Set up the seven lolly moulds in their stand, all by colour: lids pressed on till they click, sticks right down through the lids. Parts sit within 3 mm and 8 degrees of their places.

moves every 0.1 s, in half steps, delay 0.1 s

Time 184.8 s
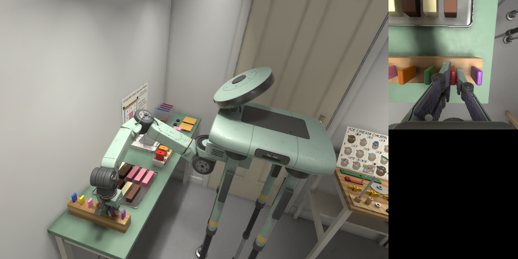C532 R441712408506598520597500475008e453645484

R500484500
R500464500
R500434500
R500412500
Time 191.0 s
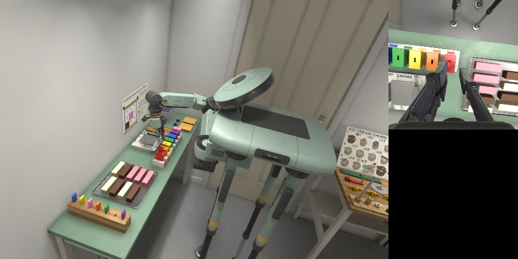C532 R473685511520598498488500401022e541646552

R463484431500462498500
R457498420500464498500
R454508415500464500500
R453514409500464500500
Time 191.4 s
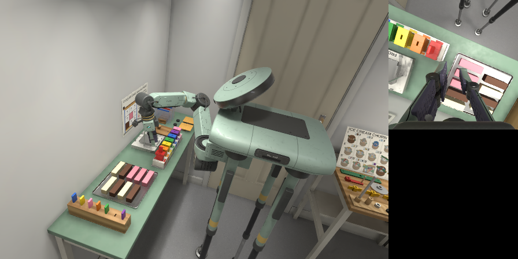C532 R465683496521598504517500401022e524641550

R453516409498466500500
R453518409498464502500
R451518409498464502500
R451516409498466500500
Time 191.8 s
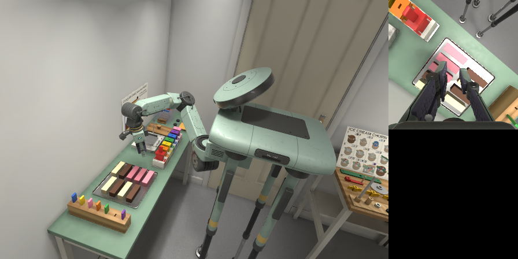C532 R455686476519598509543500410022e501639542

R451518407498466500500
R451518407498464502500
R451518409498464502500
R451518409500466502500
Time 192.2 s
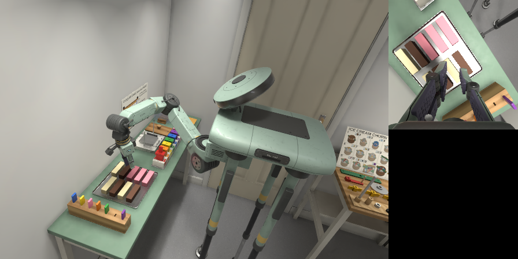C532 R444690456516598514565500424022e480639528

R451518407500464502500
R451518407498464500500
R449518407498464500500
R449518409498464502500
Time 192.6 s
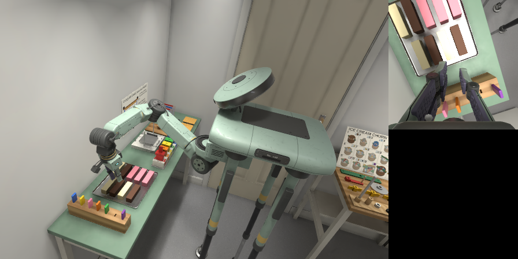C532 R434694436513598518583499444022e464641509

R452522413498464502500
R455524419498466502500
R464524435498472502500
R476522458498480502500
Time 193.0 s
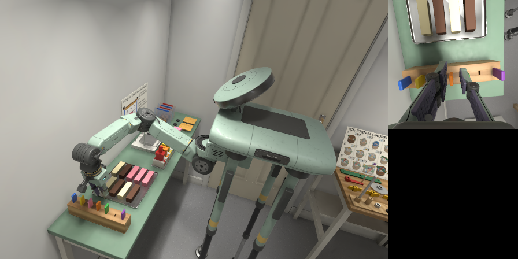C532 R424698417508598520594499467022e454646490

R486516480498488502500
hold
R498502500
R500500502500500500500
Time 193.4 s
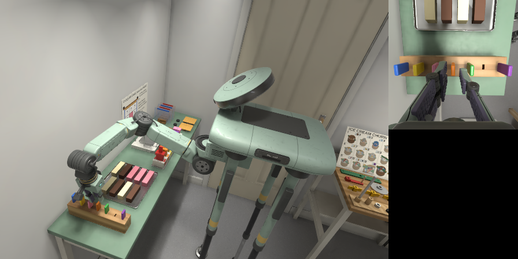C532 R422701413505598520597500475022e452648484

hold
R498506500
R498516500
R500532500
R500546500
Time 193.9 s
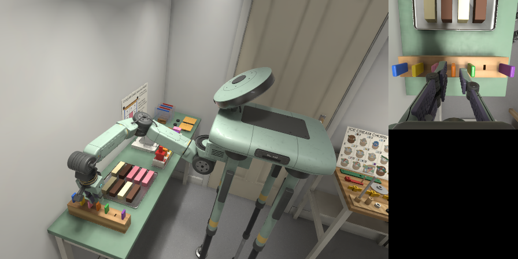C532 R422703413505598520597500475022e452649484

R500546500
R500536500
R500522500
hold
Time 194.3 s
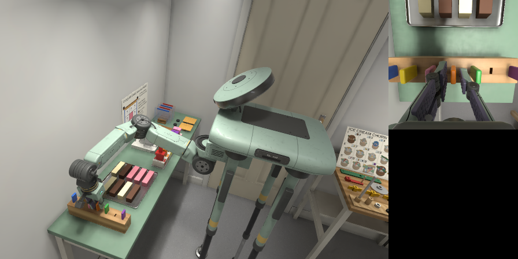C532 R422712413505598520597500475022e451653485

hold
R500500500500500500478
hold
hold
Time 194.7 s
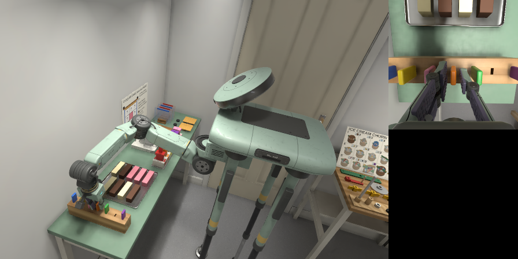C532 R422713413505598520597500475020e451653485

hold
hold
hold
hold
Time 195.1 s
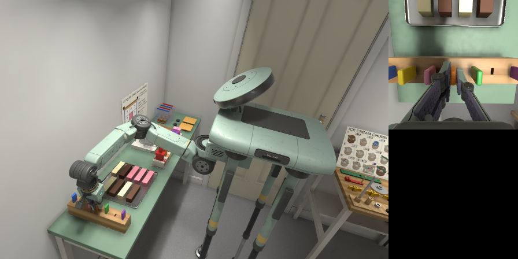C532 R422713413505598520597500475008e451653485

hold
R500496500
R500482500
R500464500
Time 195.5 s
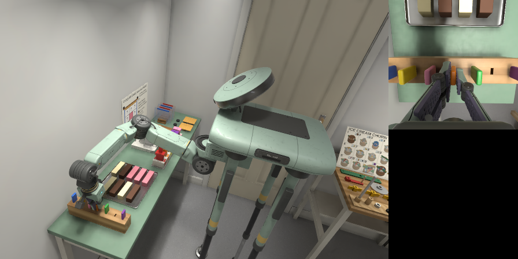C532 R422712413505598520597500475008e451653485

R500436500
R500414500
R500412500500502500500
R503428506500504500500
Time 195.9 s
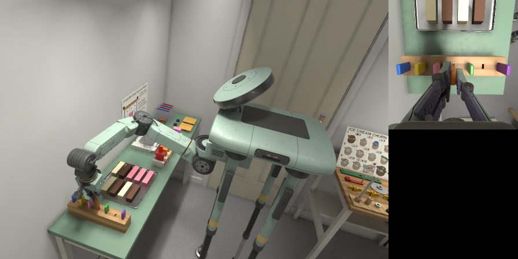C532 R422697413505598520597500474008e452647484

R513446528500514500500
R528460554500524500500
R538472577500532498500
R542480588502534498500
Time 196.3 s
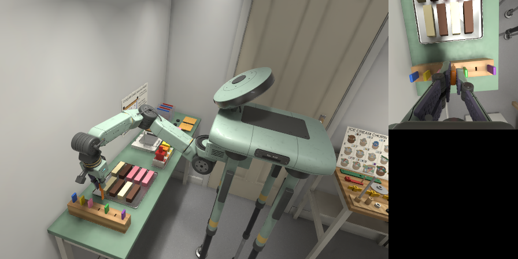C532 R426686421507598519593501462008e456641489

R545486594502534498500
R547488595500534498500
R550488597500534498500
R548488597502534498500
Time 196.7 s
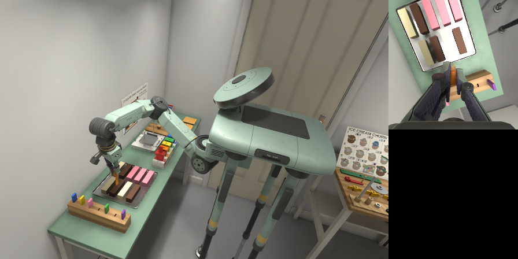C532 R436683441512598516580500440008e467637509

R547488595502532498500e567498581
R547488595502532498500
R548488597502534500500
R547490595500534498500
